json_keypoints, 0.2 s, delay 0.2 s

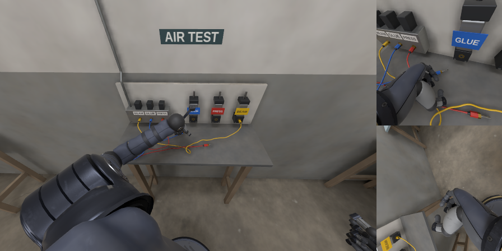R 498 -257 148, 63 74 -25, 27 -51 -82, 13, tips 18 27 107, 18 67 107, 6 43 75, -10 40 66, -21 39 59. L 511 392 79, 40 -28 -87, -24 -95 19, 13, tips 17 -27 106, 17 -67 107, 6 -44 74, -10 -40 66, -21 -39 60. Base. Head 39 42. Camera 114 53 606, 57 47 -67, 63 -77 0
{"right": {"points": [422.1, -345.0, 178.4, 493.2, -248.3, 161.5, 502.0, -265.2, 134.5], "thumb": [17.5, 27.2, 106.9], "index": [17.5, 67.2, 107.2], "middle": [6.4, 43.1, 74.6], "ring": [-9.9, 40.0, 66.2], "little": [-21.5, 39.3, 59.3]}, "left": {"points": [463.2, 425.3, 183.9, 507.5, 376.5, 82.3, 515.4, 407.8, 76.0], "thumb": [17.2, -27.4, 106.5], "index": [17.3, -66.8, 107.4], "middle": [6.5, -43.8, 73.8], "ring": [-9.6, -39.9, 65.7], "little": [-21.3, -39.3, 59.6]}, "base": [0.0, 0.0, 0.000], "head": [0.688, 0.732]}

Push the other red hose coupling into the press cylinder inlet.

{"right": {"points": [422.4, -345.0, 178.1, 493.3, -248.2, 161.5, 502.3, -265.3, 134.0], "thumb": [17.8, 26.9, 106.7], "index": [17.6, 67.1, 107.1], "middle": [6.5, 43.2, 74.7], "ring": [-10.0, 40.2, 65.4], "little": [-21.1, 39.4, 59.3]}, "left": {"points": [490.2, 332.7, 169.9, 516.4, 287.0, 60.8, 535.8, 313.5, 59.3], "thumb": [16.7, -27.7, 106.6], "index": [17.2, -66.7, 107.3], "middle": [6.5, -43.8, 74.0], "ring": [-9.7, -40.4, 65.6], "little": [-20.6, -39.5, 59.1]}, "base": [0.1, 0.0, -0.001], "head": [0.687, 0.733]}
